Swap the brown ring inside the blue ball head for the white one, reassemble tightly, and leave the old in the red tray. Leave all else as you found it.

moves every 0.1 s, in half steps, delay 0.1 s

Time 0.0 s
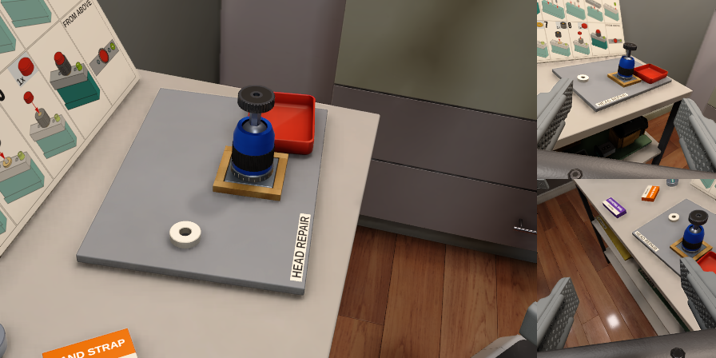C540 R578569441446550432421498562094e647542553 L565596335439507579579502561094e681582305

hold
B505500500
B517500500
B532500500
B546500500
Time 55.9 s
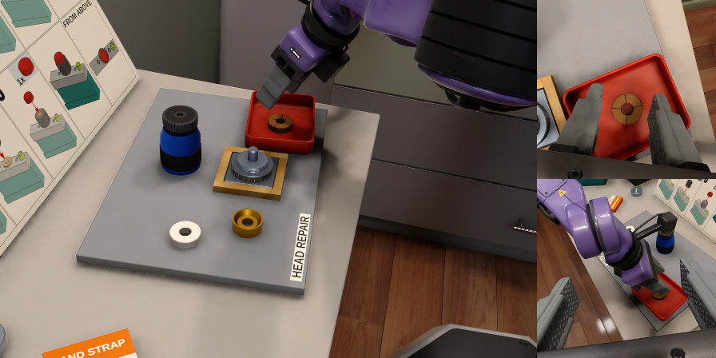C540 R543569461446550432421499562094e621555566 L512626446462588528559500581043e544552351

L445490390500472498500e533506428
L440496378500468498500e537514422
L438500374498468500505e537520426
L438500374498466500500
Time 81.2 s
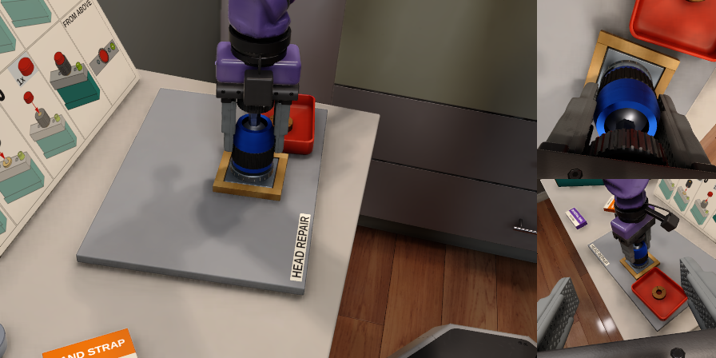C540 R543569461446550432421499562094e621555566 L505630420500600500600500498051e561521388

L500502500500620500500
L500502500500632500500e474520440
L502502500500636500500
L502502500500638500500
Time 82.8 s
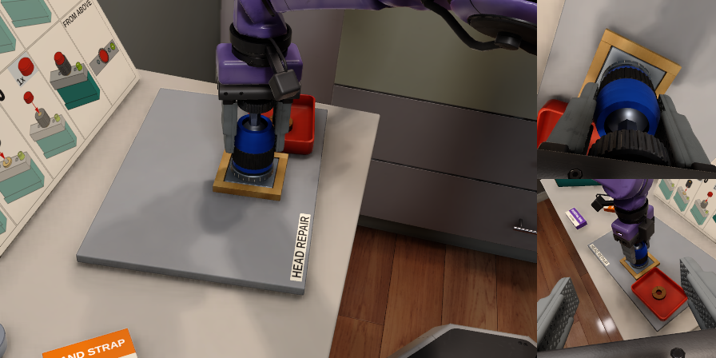C540 R543569461446550432421499562094e621555566 L505630420500600500400500497051e547543354

L500502498498638500500
L500502498498636500500
L500502498498636500500e491544481
L500502500498636500500
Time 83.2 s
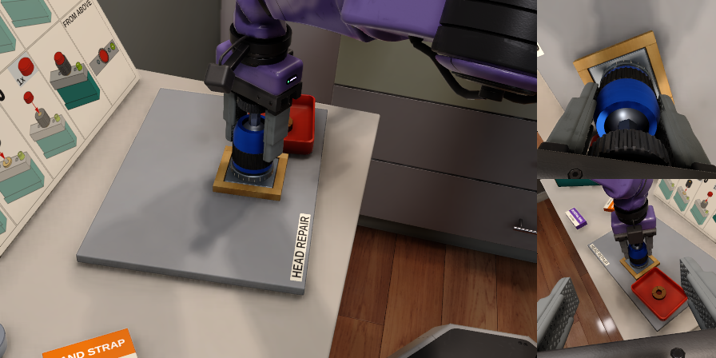C540 R543569461446550432421499562094e621555566 L505630420500600500429500571051e545550350

L500502500500636500500
L500502500500638500500e493540490
L500502500500638500500
L500502500498638500500
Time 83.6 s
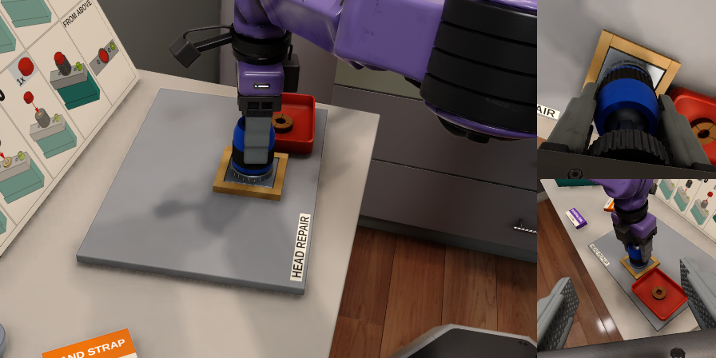C540 R543569461446550432421498562094e621555566 L505630420500600500503500600051e544556347

L500502500500636500500e497538490
L500502500500636500500
L500502500500632500500
L500502500500614500500e498532494
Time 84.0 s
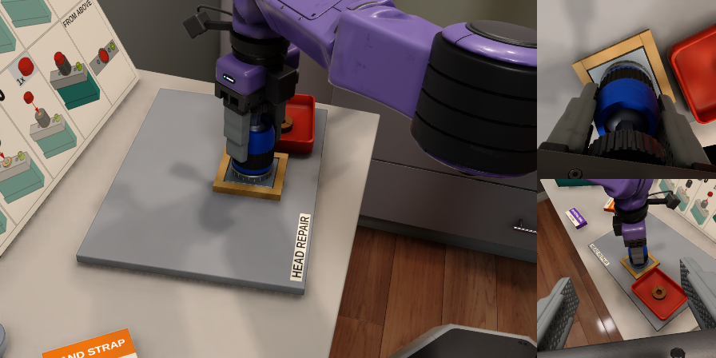C540 R543569461446550432421499562094e621555566 L505630420500600500574500567051e543563346

L500502500500590500500
L500502500500554500500
L500502500500526502500
hold
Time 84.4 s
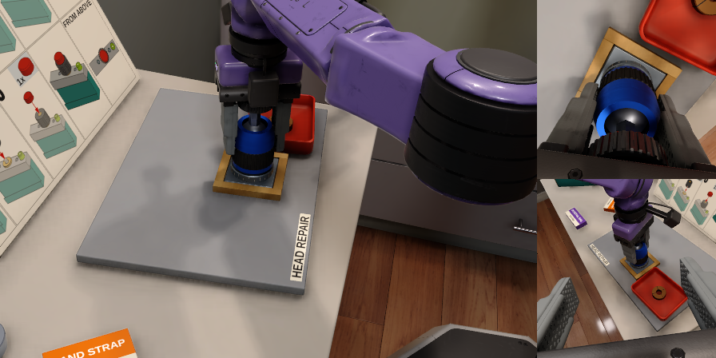C540 R543569461446550432421499562094e621555566 L505630420500600500599500516051e543567345

hold
hold
L500502500500500500513
hold
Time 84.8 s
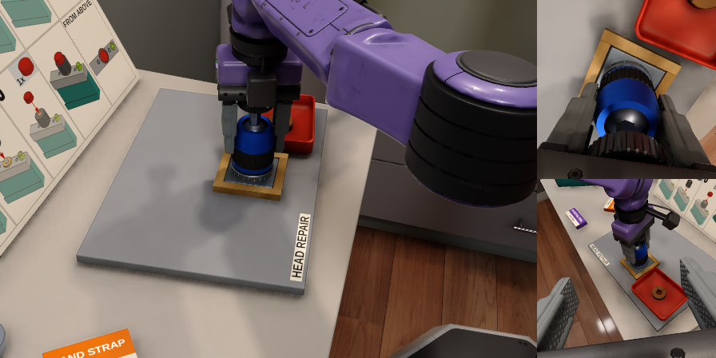C540 R543569461446550432421498562094e621555566 L505630420500600500599500512051e543567345

hold
L500500500
L500500500500488500500
L500500500500466500500
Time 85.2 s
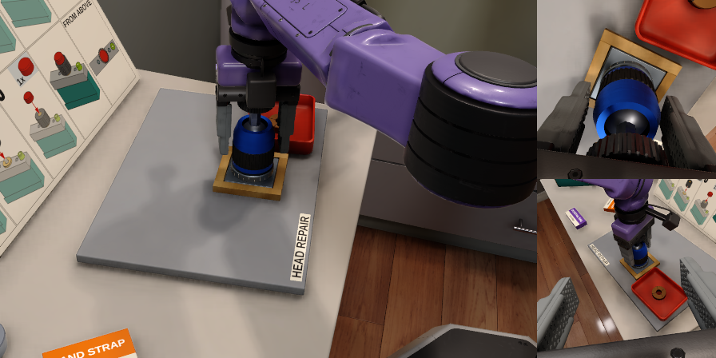C540 R543569461446550432421499562094e621555566 L505630420500600500599500512064e543567345

L500500500500436500500
L500500500500406500500e502478502
L500498500500384500500
L500498500500372500500
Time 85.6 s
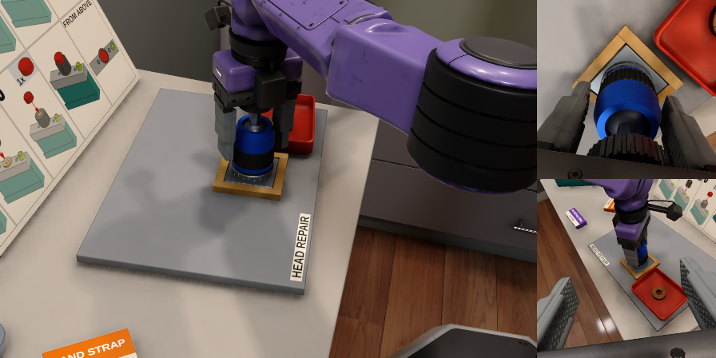C540 R543569461446550432421499562094e621555566 L505630419500600500587500550064e543565345

L500498500500368500500e504468506
L500500500500366500500
L500500500500366500500
L500500500500368500500e503466512
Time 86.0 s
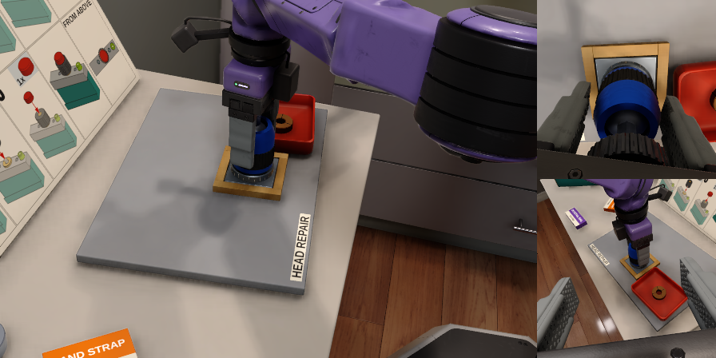C540 R543569461446550432421499562094e621555566 L505630420500600500527500596064e544559346

L500498500500368500500
L500500500498368500500e505466514
L500500500498368500500
L500500500500368500500e507464516
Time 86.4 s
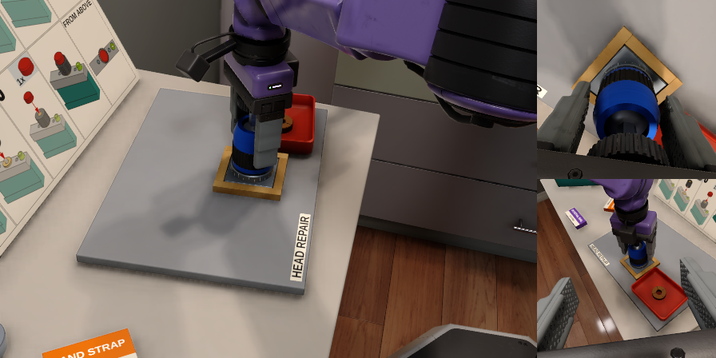C540 R543569461446550432421499562094e621555566 L505630420500600500451500587064e545553349

L500498500500368500500
L502498500500366500500e509462519
L500498500500366500500
L500500500500368500500
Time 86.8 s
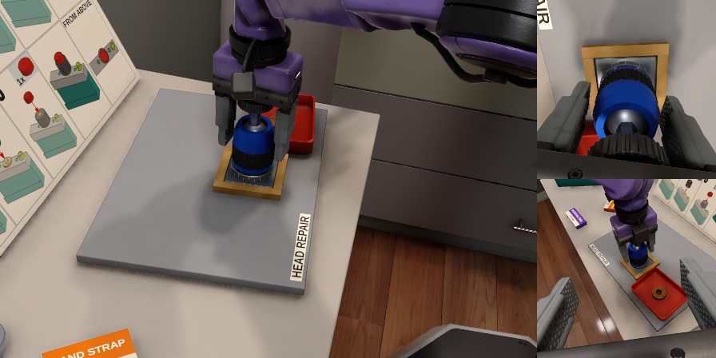C540 R543569461446550432421498562094e621555566 L505630420500600500403500526064e546546352

L500500500500368500500e512458529
L500498500500368500500
L500498498500368500500e514460533
L500498498500368500500
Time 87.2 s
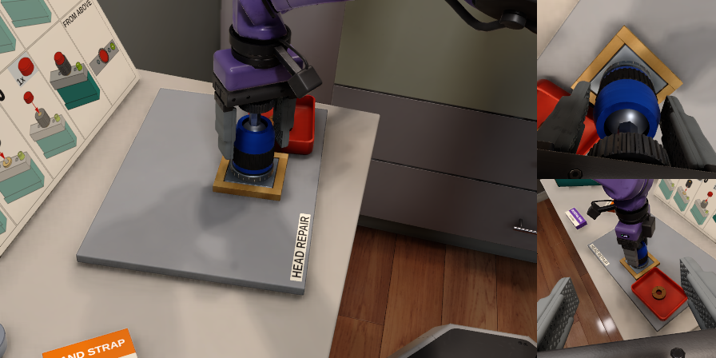C540 R543569461446550432421499562094e621555566 L505630420500600500413500450064e548539357

L500500498500368500500e517462539
L500500500500368500500
L500500500500368500500e519464547
L500498500500368500500
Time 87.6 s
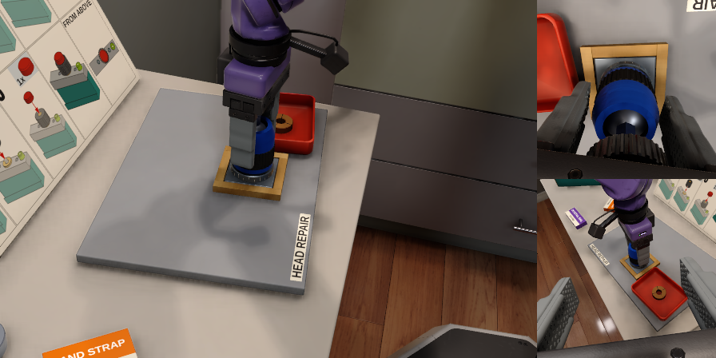C540 R543569461446550432421499562094e621555566 L505630420500600500474500403064e551532364

L500498500500368500500e521466551
L500500500500368500500
L500500500500368500500
L500500500500368500500e524476558
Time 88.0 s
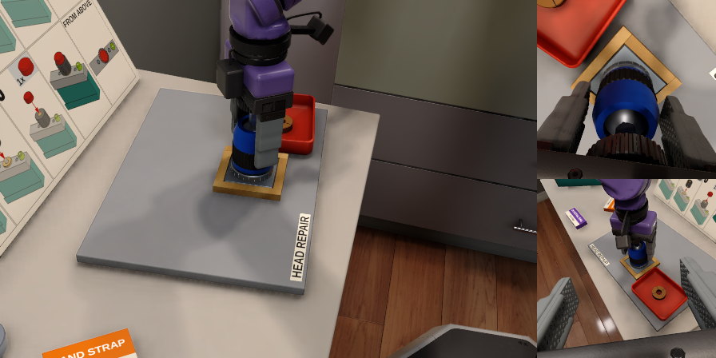C540 R543569461446550432421499562094e621555566 L505630420500600500550500413064e555526373

L500498500500368500500
L500498500500366500500
L500498498500378500500e525488552
L500500500500400500500
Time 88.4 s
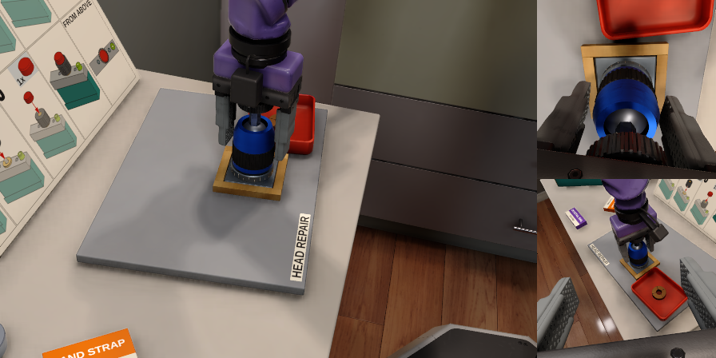C540 R543569461446550432421499562094e621555566 L505630420500600500597500475064e559522383

L500500500500432500500
L500500500500464500500
hold
hold
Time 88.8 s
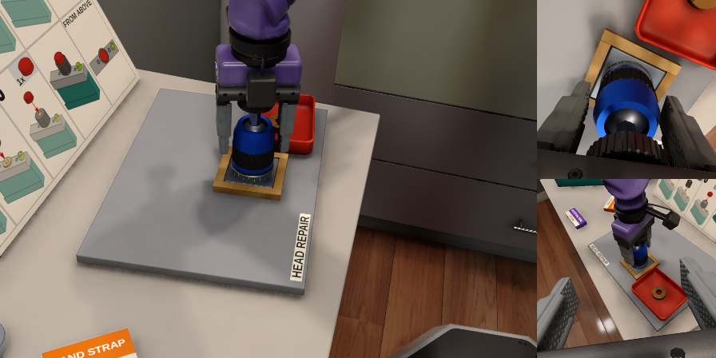C540 R543569461446550432421499562094e621555566 L505630420500600500599500513064e562521389

L500500500500500500460
L500500500500500500460
L500500500500500500460
L500500500500500500490
L500500500500512500490
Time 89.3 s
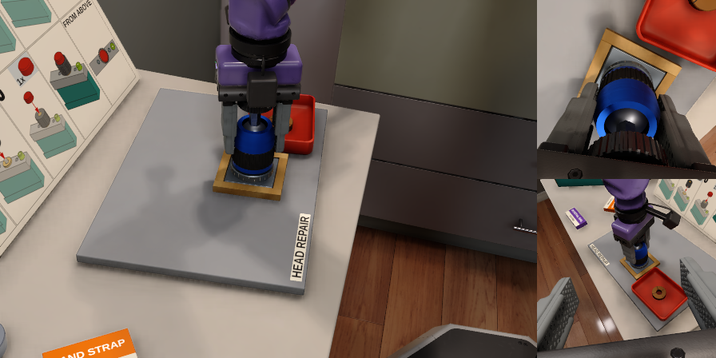C540 R543569461446550432421498562094e621555566 L505630420500600500599500514051e562521389

L500500500500534500490
L500500500500564500500e486504469
L500500500500596500500
L500500500500616500500
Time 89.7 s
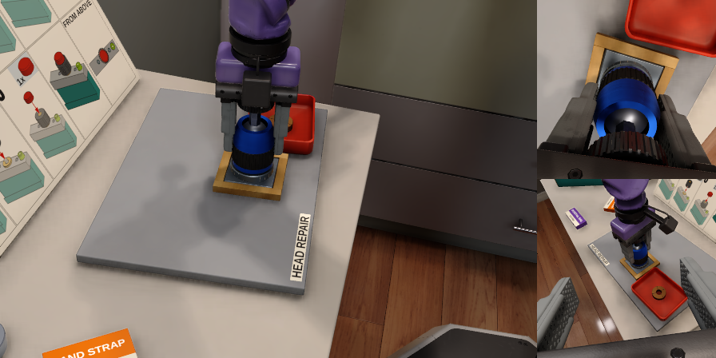C540 R543569461446550432421499562094e621555566 L505630420500600500600500490051e561521387

L500500500500628500500e474518440
L500500500500630500500
L500500500500632500500
L500500500500632500500e474530440
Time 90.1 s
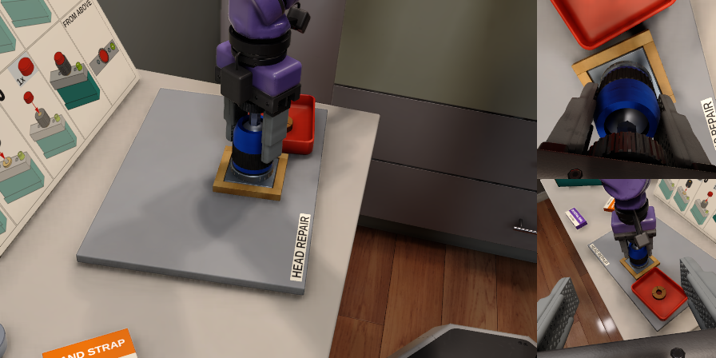C540 R543570461446550432421499562094e621555566 L505630420500600500566500425051e557524378

L500500500500632500500
L500500498500632500500
L500500498500632500500e477538448
L502500498500632500500
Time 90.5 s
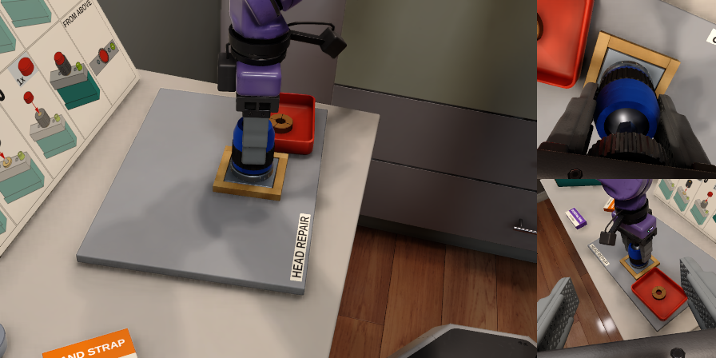C540 R543569461446550432421499562094e621555566 L505630420500600500493500400051e553529368

L500500500500632500500e479542453
L500500500500632500500
L500500500500632500500e483544459
L500500500500632500500
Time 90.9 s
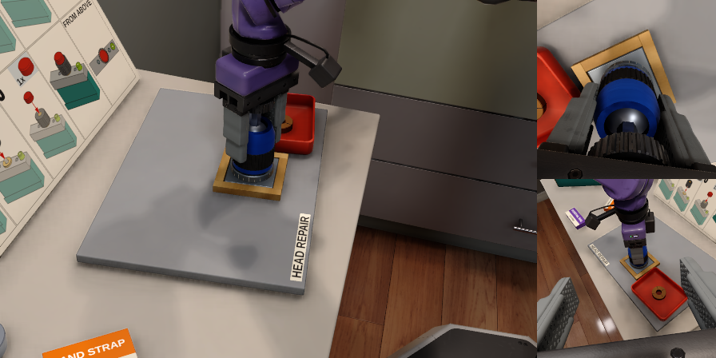C540 R543569461446550432421499562094e621555566 L505630420500600500425500434051e549536360

L500500500500632500500
L500500500500632500500e488544469
L500500500500632500500
L500500498500632500500
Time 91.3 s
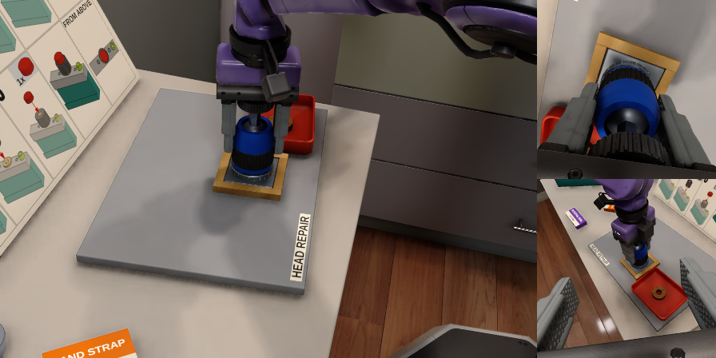C540 R543569461446550432421499562094e621555566 L505630420500600500400500507051e547543354

L500500498500632500500e491540477
L500500498500634500500
L500500500500632500500e491542481
L500500500500632500500
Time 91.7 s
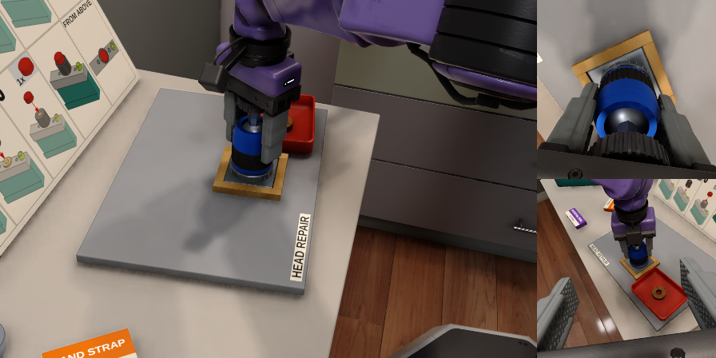C540 R543569461446550432421499562094e621555566 L505630420500600500435500576051e545550350

L500500500500632500500e493540486
L500500500500632500500
L500500500500632500500
L500500500500632500500e497536490
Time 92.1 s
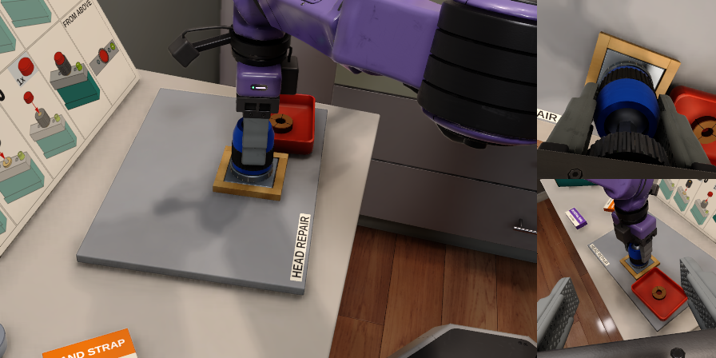C540 R543569461446550432421499562094e621555566 L505630420500600500507500600051e544557347

L500500500500634500500
L500500500500634500500e497538492
L500500500500632500500
L500500500500620500500
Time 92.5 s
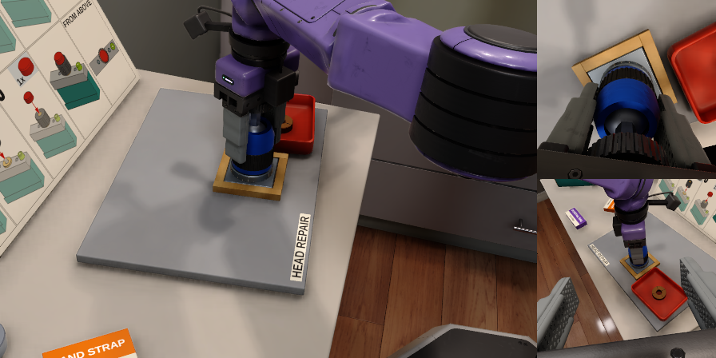C540 R543569461446550432421498562094e621555566 L505630420500600500576500565051e543563346

L500500500500600500500e498528496
L500500500500570500500
L500500500500538500500
hold
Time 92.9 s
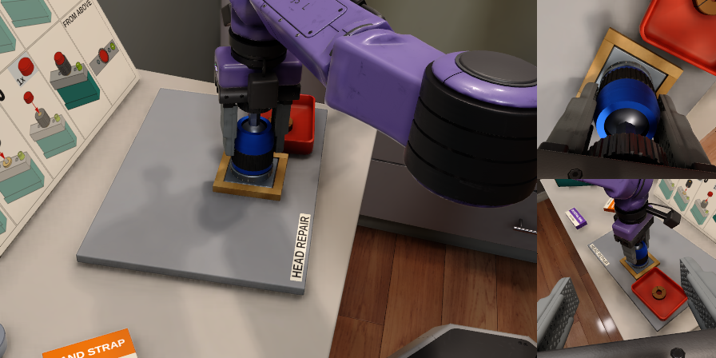C540 R543569461446550432421499562094e621555566 L505630420500600500599500515051e543567345

hold
hold
L500500500500500500512
hold
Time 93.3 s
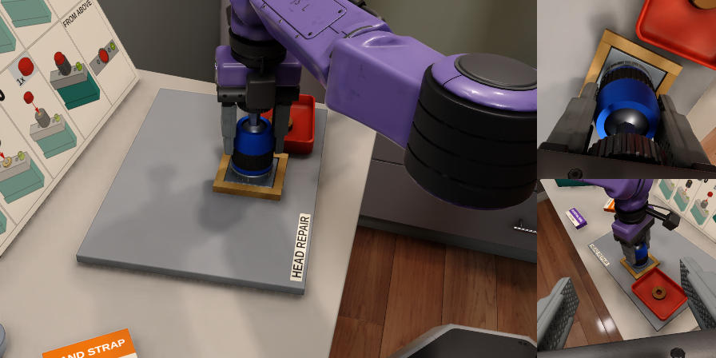C540 R543569461446550432421498562094e621555566 L505630420500600500599500512057e543568345

L502500500500496500500
L502500500500478500500
L502500500500452500500
L500500500500418500500
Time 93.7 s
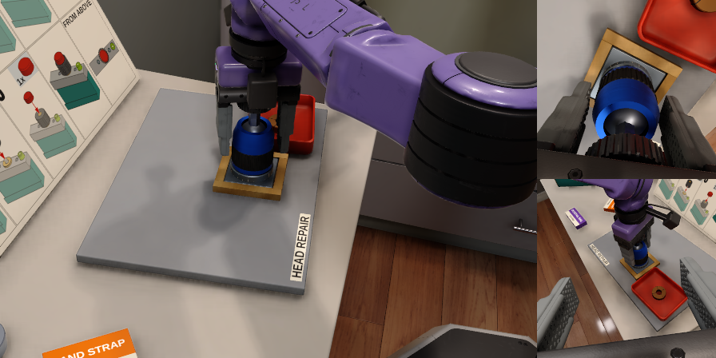C540 R543569461446550432421499562094e621555566 L505630420500600500598500519063e543567345

L500500500500392500500e502474504
L498498500500374500500
L500498500500368500500e501470508
L500500500500366500500
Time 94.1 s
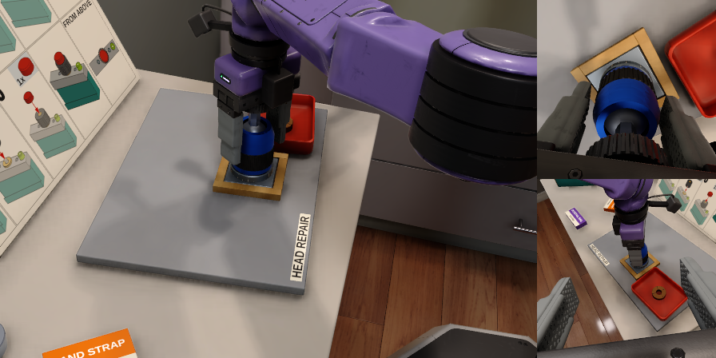C540 R543569461446550432421499562094e621555566 L505630420500600500568500573063e543563346

L500500500500366500500e503468508
L500500500500366500500
L500498500500366500500e503466514
L500498500500366500500
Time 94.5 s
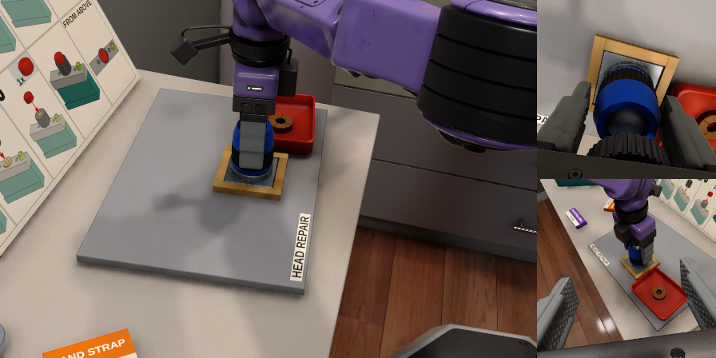C540 R543570461446550432421499562094e621555566 L505630420500600500496500600063e544557347

L500500500500366500500e505464514
L500500500500364500500
L502500500500364500500e507462518
L500498500500364500500
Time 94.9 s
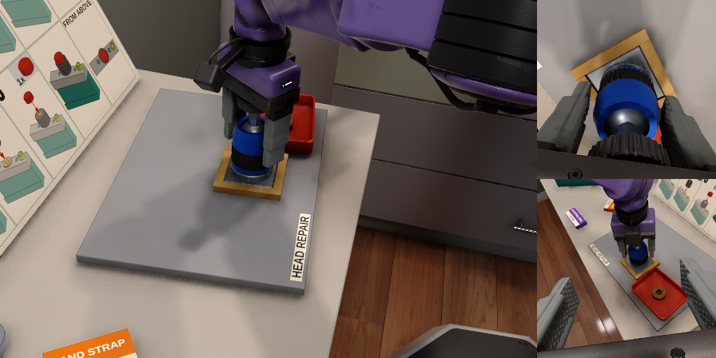C540 R543569461446550432421499562094e621555566 L505631420500600500425500566063e545551350

L500500500500366500500e509462523
L500500500500366500500
L500500500500366500500e510462529
L500498500500366500500
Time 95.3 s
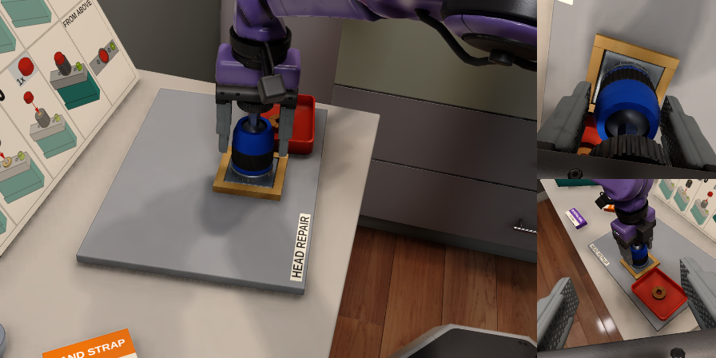C540 R543569461446550432421499562094e621555566 L505631420500600500400500493063e546544353

L500498500500366500500
L500498500500366500500e516458535
L500500500500366500500
L500500500500366500500
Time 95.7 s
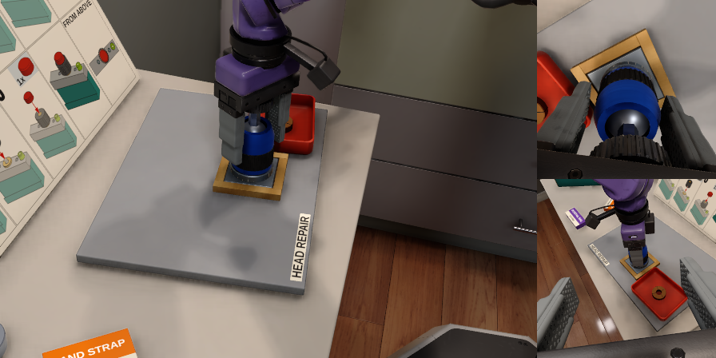C540 R543569461446550432421498562094e621555566 L505630420500600500436500424063e549536359

L500500498500370500500e519462543
L500498498500388500500
L500498500500412500460
L500498500500446500460
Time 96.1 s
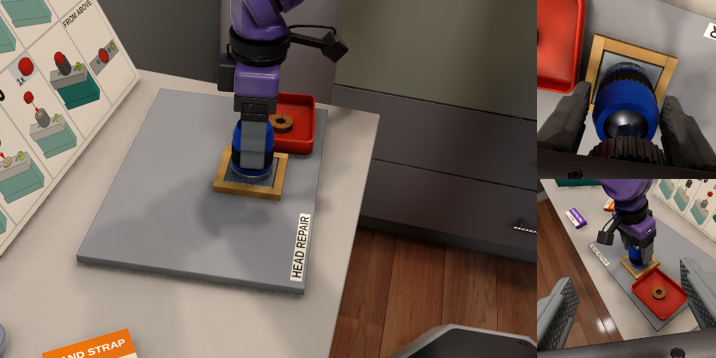C540 R543569461446550432421499562094e621555566 L505630420500600500503500400063e552530367

L500500500500474500460
L500500500500492500490
L500500500500504500490
L500500500500524500490
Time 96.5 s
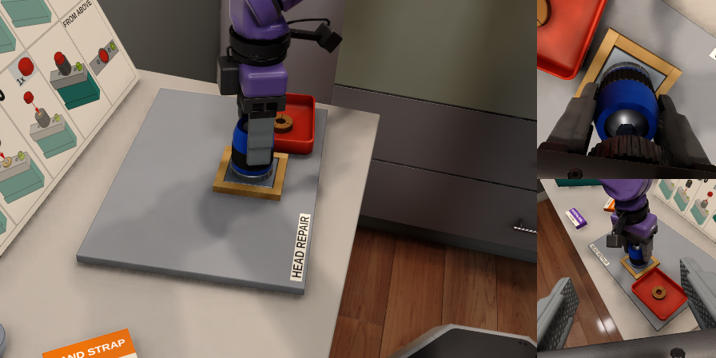C540 R543569461446550432421499562094e621555566 L505630420500600500520500402051e553528370

L500500500500548500500e490516475
L500500500500582500500
L500500500500610500500
L500500498500628500500e481540453
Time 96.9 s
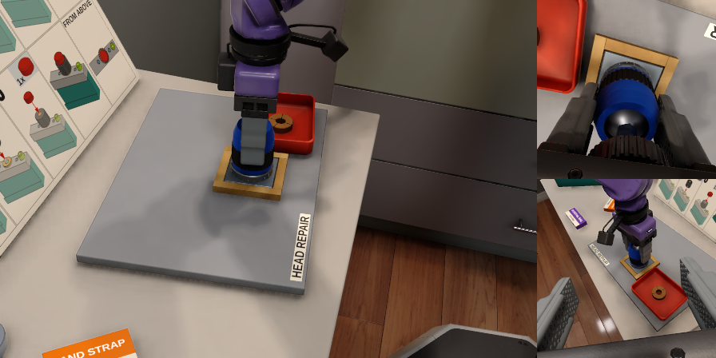C540 R543569461446550432421499562094e621555566 L505630420500600500488500401051e552530367

L500500500500634500500
L500502500500636500500
L500504500500636500500e483548461
L500506500500636500500
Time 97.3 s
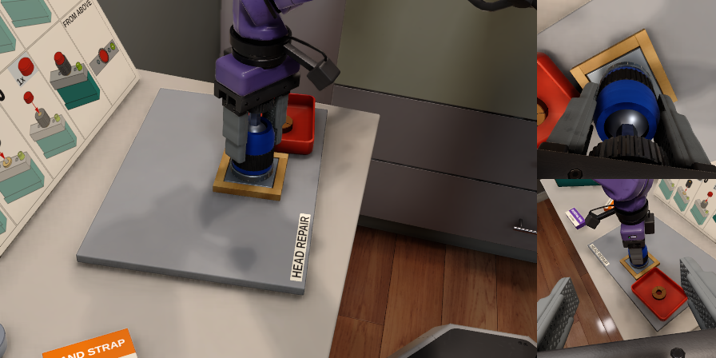C540 R543569461446550432421499562094e621555566 L505630420500600500421500439051e549537359

L500506500500636498500
L500508500500636498500e486548471
L500510500500636498500e486550473
L500510500500636500500e488548475
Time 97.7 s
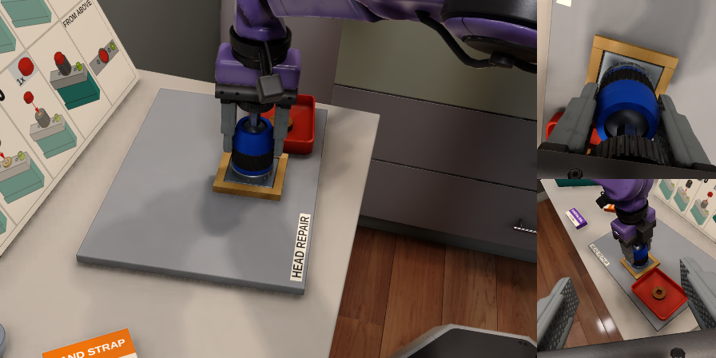C540 R543569461446550432421498562094e621555566 L505630420500600500401500515051e546544353

L500510500500634500500e489546479
L500510500498624500500e491540485
L500510500498610500500e493536488
L502510500498590500500
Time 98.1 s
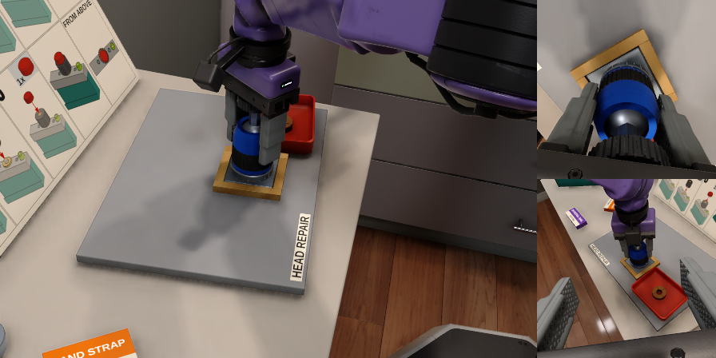C540 R544569461446550432421498562094e621555566 L505631420500600500440500580051e545552349

L502510500498570500500
L502510498498544500500
hold
hold
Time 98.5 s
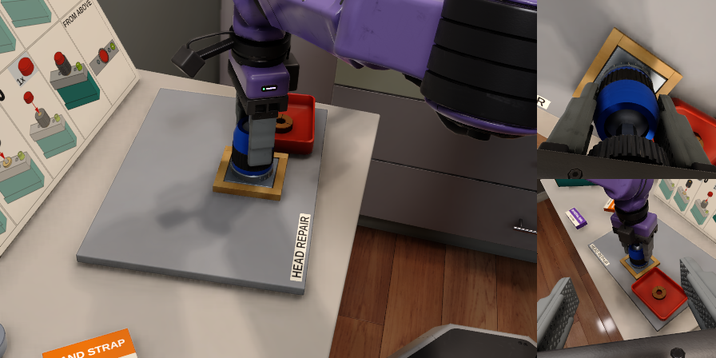C540 R543569461446550432421498562094e621555566 L505631420500600500474500597051e544555348

hold
hold
L502510498498528500500
L502510498498556500500
